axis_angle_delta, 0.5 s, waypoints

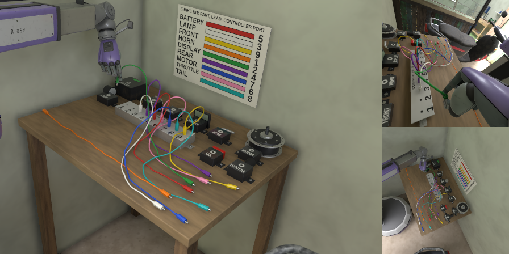R 625 191 163, 27 0 -96, -54 -82 -15, 0, tips 3 41 119, 17 57 121, 7 33 70, -8 29 64, -17 31 56. Base. Camera -42 -892 663, 61 63 -48, 75 -66 9

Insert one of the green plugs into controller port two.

position: 2.1 -1.2 -7.6; rotation: -0.71 -0.54 0.44 22.5; gripper: 0.0; thumb: 1.4 2.1 -0.9; index: 0.3 -1.7 -0.6; middle: 0.0 0.0 0.0; ring: -0.1 0.0 -0.1; little: 0.0 0.0 0.1
base: 0.0 0.0 0.0
